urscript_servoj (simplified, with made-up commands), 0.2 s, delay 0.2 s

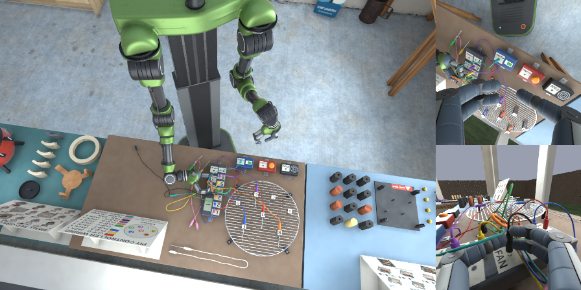R joints 15 -5 58 83 -92 -38, 452 -86 920, 75 66 -5, 66 -75 5, 3, tips 0 -10 128, 12 9 131, -12 11 131. L joints 1 -21 140 -23 -107 -102, 336 225 1083, 12 -30 -95, 10 95 -29, 22, tips 0 20 130, 12 -19 131, -12 -19 130. Torso joints 805. Base. Camera 849 -166 2389, -39 12 -91, 29 96 0
right: servoj([0.2561, -0.0808, 1.0094, 1.4521, -1.6142, -0.6557])
right: rq_move(248)
right: set_thumb([0.000, -0.010, 0.128])
right: set_index([0.012, 0.009, 0.131])
right: set_middle([-0.012, 0.011, 0.131])
left: servoj([0.0180, -0.3595, 2.4368, -0.4100, -1.8724, -1.7846])
left: rq_move(210)
left: set_thumb([0.000, 0.020, 0.130])
left: set_index([0.012, -0.019, 0.131])
left: set_middle([-0.012, -0.019, 0.130])
set_torso([0.805])
set_base([0.000, 0.000, 0.0000])

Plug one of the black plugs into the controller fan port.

right: servoj([0.2562, -0.0706, 0.9831, 1.4509, -1.6121, -0.6721])
right: rq_move(255)
right: set_thumb([0.000, 0.003, 0.120])
right: set_index([0.012, 0.000, 0.125])
right: set_middle([-0.012, 0.001, 0.125])
left: servoj([0.0185, -0.3586, 2.4362, -0.4093, -1.8735, -1.7855])
left: rq_move(209)
left: set_index([0.012, -0.019, 0.130])
left: set_middle([-0.012, -0.020, 0.131])
set_base([0.000, 0.000, -0.0001])
